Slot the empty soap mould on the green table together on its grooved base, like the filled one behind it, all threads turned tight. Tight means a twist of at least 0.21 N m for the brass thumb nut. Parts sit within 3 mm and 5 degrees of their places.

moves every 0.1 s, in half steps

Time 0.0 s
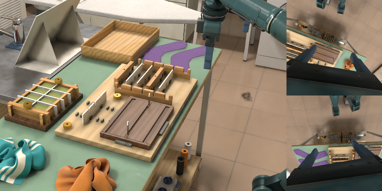C530 R597632605499600500481499402110e656600646 L554630529500600500480500402110e604594476

hold
R500496500 L500496500
R500484500e500484500 L500484500e500484500
R500468500e500466500 L500468500e500466500
R500456500e500456500 L500456500e500456500
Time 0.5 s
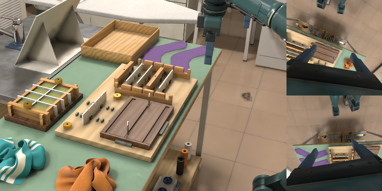C530 R597627605499600500481499402110e656597646 L554625529500600500480500402110e604591476

R500448500e499454498 L500448500e500456503
R500448500e499456498 L500448500e500456503
R500454500e499456498 L500454500e500458503
R500460500e500458500 L500460500e500458500
R500460500e500458500 L500460500e500458500
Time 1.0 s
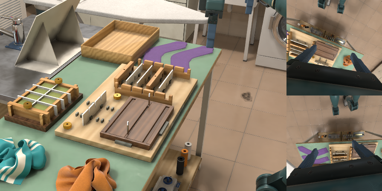C530 R597614605499600500481499402110e656585645 L554612529500600500480500402110e604579477

R500460500e500458500 L500460500e500458500
R500458500e500458500 L500458500e500458500
R500464500e500460503 L500464500e500458497
R500478500e501468504 L500478500e499466496
hold
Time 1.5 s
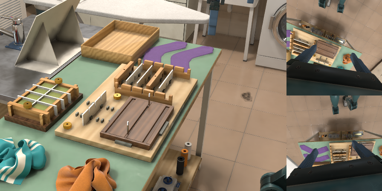C530 R597605605499600500481500402110e656574646 L554603529500600500480500402110e604568476

hold
hold
hold
hold
hold
B503503502
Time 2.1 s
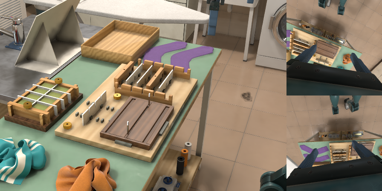C530 R597605605499600500481499402110e656574646 L554604529500600500480500402110e604568476

B508508504
B513513506
B517517509
B521521511
B525524513
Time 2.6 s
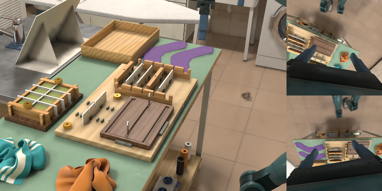C530 R585605596499600499484499401110e644574639 L545604518500600500483500401110e597568469

B528528514
B531531516
B533533518
B535535519
B537537519
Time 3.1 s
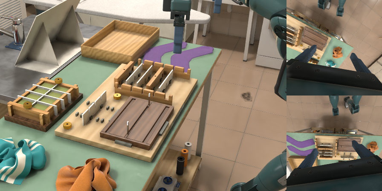C530 R560605576499600499491499400110e618574624 L525604496500600500490500401110e582568450

B538539520
B538539520
B538539520
B538538520
B537537520
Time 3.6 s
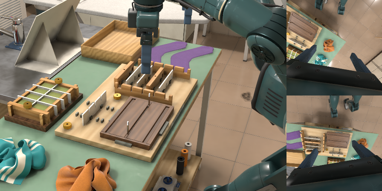C530 R534605550499600500498500400110e588574602 L505604467500600500497500400110e565568426

B536535519
B533533517
B530530516
B527528515
B524524512
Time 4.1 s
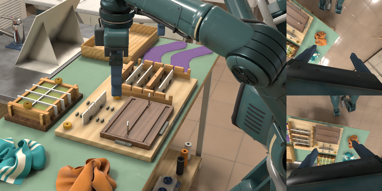C530 R514605528500600500504500400110e564574582 L490604443500600500503500400110e552568406

B520520510
B516516508
B512511506
B507507504
hold
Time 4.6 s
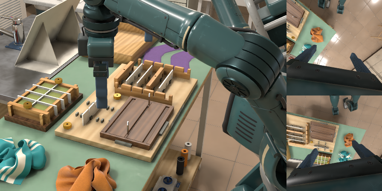C530 R506605518500600500507500400110e554574573 L484604434500600500506500400110e546568396

hold
hold
hold
hold
hold
hold
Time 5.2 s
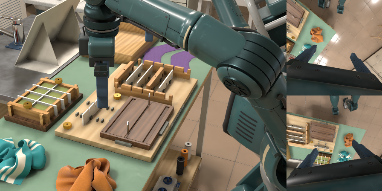C530 R507605519499600499507499400110e554574573 L485604434500600500506500400110e546568396

R501518520500504500460
R502538540500508500460e498540544
R503556560500510500460
R502566571500512500460
R502570574500512500460
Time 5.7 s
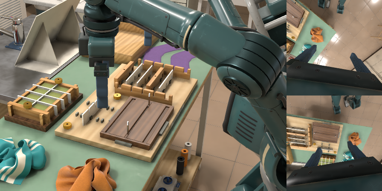C530 R507616530499600499500499400078e555584584 L485604434500600500506500400110e546568396

R504570573500514500460e516576557
R503570576502514499460
R503570576502514499464
R505570574500512500500
R504570573500512500500
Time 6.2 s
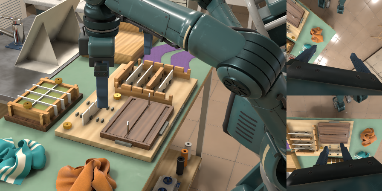C530 R508635550500600499487499401033e561605598 L485604434500600500506500400110e546568396

R503572576502514499500
R503570576502514499500
R502568574501514502500
R502570574501514502500
R502570574500512500500
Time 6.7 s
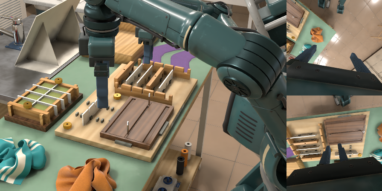C530 R509655571500600499474499403024e571625604 L485604434500600500506500400110e546568396

R502570574500512500500
R502572571502514499500e538542505
R503572566503512500500e535528502
R502570546501508502500e530514501
R501562523e517510499
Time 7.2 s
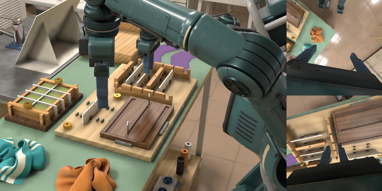C530 R509673587500600500465500406024e581635605 L485604434500600500506500400110e546568396

R501544507500502500500
R500526503
R500518500
R500512500
hold
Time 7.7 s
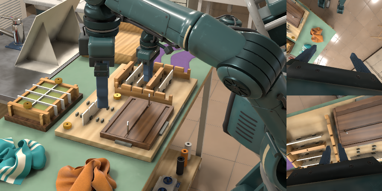C530 R509682589500600500463500407024e582636605 L485604434500600500506500400110e546568396

hold
hold
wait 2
R501522502
R501546504
R502560506502502499500
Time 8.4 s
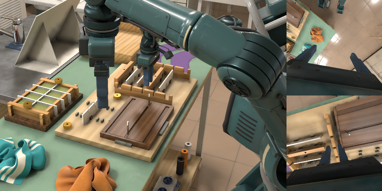C530 R509689590500600500463500407024e583636605 L485604434500600500506500400110e546568396

R501560504
R501554502
R500546500
R500526500
R500508500
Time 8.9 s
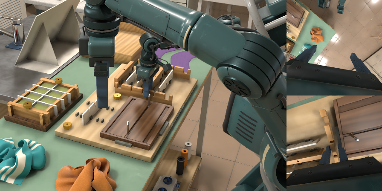C530 R510700590501600501463501407024e582635605 L485604434500600500506500400110e546568396

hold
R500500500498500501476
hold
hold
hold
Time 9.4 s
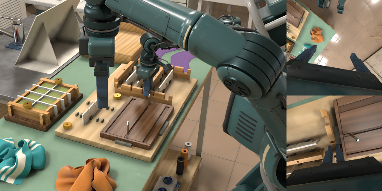C530 R510700590500600500463500407011e583636605 L485604434500600500506500400110e546568396

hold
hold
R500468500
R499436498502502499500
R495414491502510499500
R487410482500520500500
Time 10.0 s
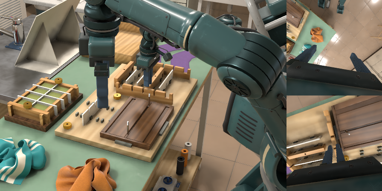C530 R509686589500600500458500409010e583635605 L485604434500600500506500400110e546568396

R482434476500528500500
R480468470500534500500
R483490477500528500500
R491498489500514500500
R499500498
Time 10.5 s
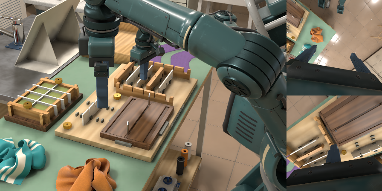C530 R505679584500600500440500420000e577631605 L485604434500600500506500400110e546568396

hold
R500498500500500500524
R507492505500492500500
R515486511500484500500
R523502518500474500500
R526526522500470500500
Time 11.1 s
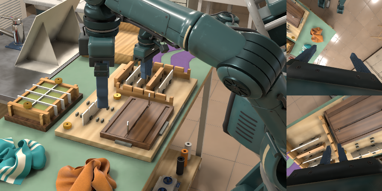C530 R508678586500600500449500414024e580633605 L485604434500600500506500400110e546568396

R520550517500478500500
R509562508499490498500
R501552502
R500532500
R500518500
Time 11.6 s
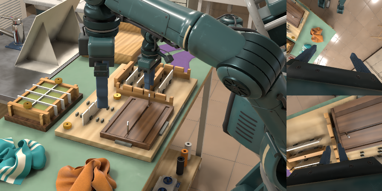C530 R511690588500600500458500409024e584635605 L485604434500600500506500400110e546568396

R500512500
hold
hold
hold
R501514502
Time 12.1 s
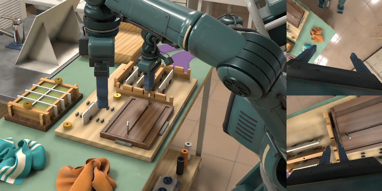C530 R511692588500600500458500409024e584635605 L485604434500600500506500400110e546568396

R501530502501498502500
R501538502
R500534500
R500520500
R500506500
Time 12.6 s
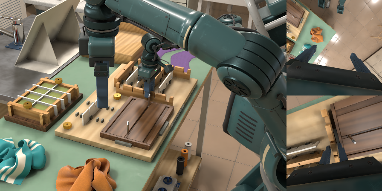C530 R511700589500600500459500409024e584634605 L485604434500600500506500400110e546568396

hold
R500500500500500500476
hold
hold
hold
hold
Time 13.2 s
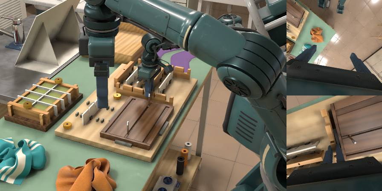C530 R511700589500600501459500409011e584634605 L485604434500600500506500400110e546568396

hold
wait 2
R500470500e504508499
R499440498500502500500e504510499
R494416492500510500500
R490410485500518500500
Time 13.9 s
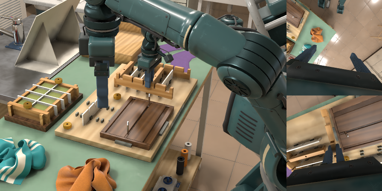C530 R510686588500600500454500411011e584635605 L485604434500600500506500400110e546568396

R483432477500528500500
R478462471500534500500
R476486468500538500500
R476496468500538500500
R477500470498536501500
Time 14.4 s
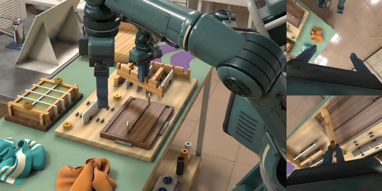C530 R504679580500600501428500430011e576631605 L485604434500600500506500400110e546568396

R477500470498536501500
R477500470500538500500
R476500468500538500500
R476500468500538500500
R477500470500538500500
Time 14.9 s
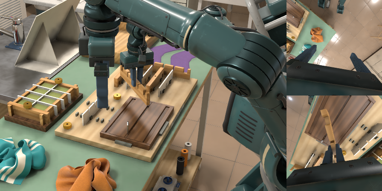C530 R498679571500600500409500460011e567626603 L485604434500600500506500400110e546568396

R477500470501536502500
R477498470500536503500
R476498468498538501500e467482489
R479500468500538500500e466478487
R477500470500536500500e468480487
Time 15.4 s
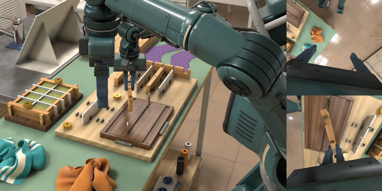C530 R492679563500600501400500493011e558621600 L485604434500600500506500400110e546568396

R477500470500538500500
R477500470500538500500
R477500470501536502500
R477510467498536501500
R479524468498536501500
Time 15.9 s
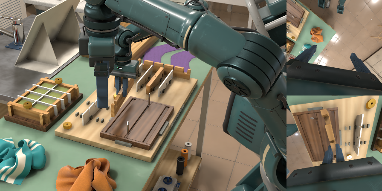C530 R486680554500600500404500528011e549618596 L485604434500600500506500400110e546568396

R486546480500524500500
R492558491500512500500
R499548498
R500530500
R500516500
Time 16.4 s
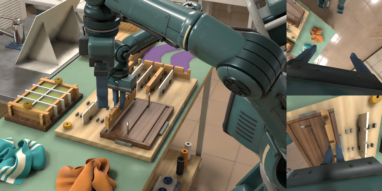C530 R484692552500600500407500536011e545620594 L485604434500600500506500400110e546568396

R500510500
R500506500e499494498
hold
hold
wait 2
R498504501
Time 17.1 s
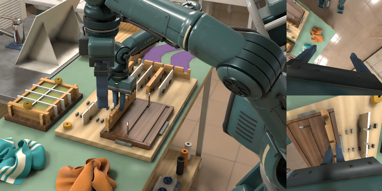C530 R484693552500600500407500536011e544620594 L485604434500600500506500400110e546568396

R497510503
R498512501
R500512500
R500512500
R500512500
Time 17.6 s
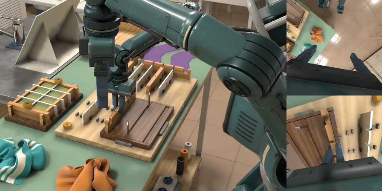C530 R484696553500600500407500536011e543621593 L485604434500600500506500400110e546568396

R500512500
hold
R500510500500500500500
R501510502
hold
R500508500
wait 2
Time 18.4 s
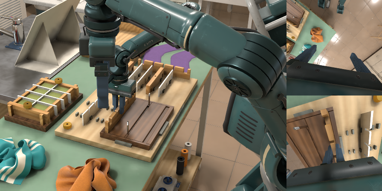C530 R484696553499600500407499536011e543621593 L485604434500600500506500400110e546568396

R498502501500500500511
hold
hold
hold
R502484499
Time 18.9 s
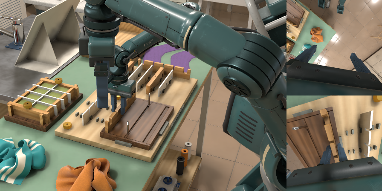C530 R483696553499600500407499536022e543621593 L485604434500600500506500400110e546568396

R502460499
R504448505500508500500
R509458516500522500500
R512476524500534500500
R515490527500538500500
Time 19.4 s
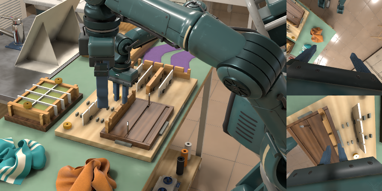C530 R486686556499600500415499552022e548620596 L485604434500600500506500400110e546568396

R513498525500538500500
R513500525500540500500
R515500527500540500500
R515500527500538500500
R513500525500538500500
